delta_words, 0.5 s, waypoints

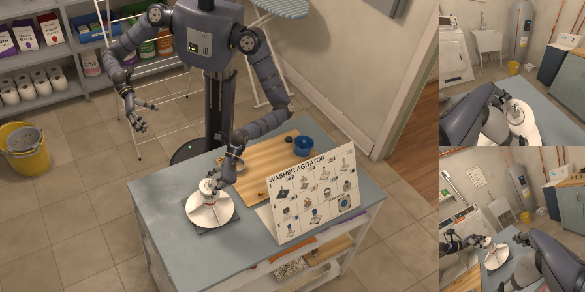R -265 1165 1233, 84 47 -27, -30 0 -95, 96, tips 15 -12 123, 21 106 124, 4 106 125, -13 107 122, -28 104 102. L -10 1284 972, -63 76 -16, -23 1 97, 58, tips 15 5 124, 15 -92 127, 6 -45 62, -10 -43 56, -22 -42 51. Base. Camera 1455, 1 73 68, 100 -2 0

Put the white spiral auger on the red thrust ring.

R right 0 L right 12 up 20 away 4 open 8t500498500i500494499m500501509r500503507l501503506 B500500500
